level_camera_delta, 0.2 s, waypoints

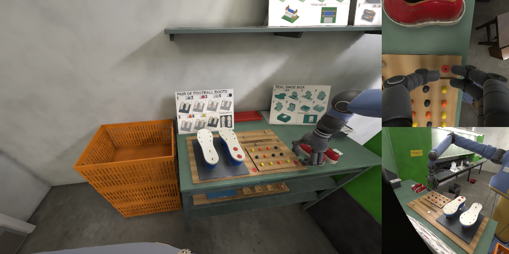R 601 588 435, -1 100 0, 9 0 -100, 20, tips 0 -22 158, 15 21 160, -15 20 160. Base. Camera 638, 0 64 77, 100 1 0

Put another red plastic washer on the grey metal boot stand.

R499511500500498499499t500500500i500500500m500500500 B500500500
